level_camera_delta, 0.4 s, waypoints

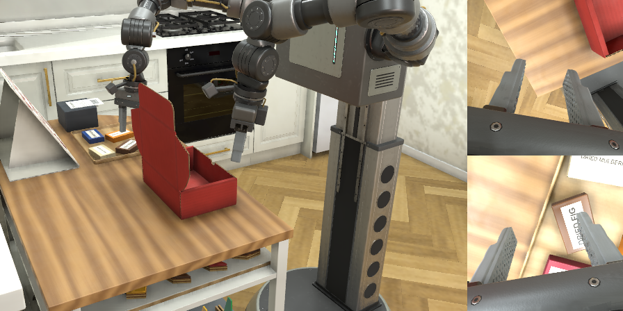R -292 573 1466, -8 99 -13, -89 -1 46, 66. L 16 460 1056, -16 99 2, 13 0 99, 42. Base. Camera 657, 1 41 91, 100 -1 0

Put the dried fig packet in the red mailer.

R469510522503490498500 L504495494501505498503 B500500500
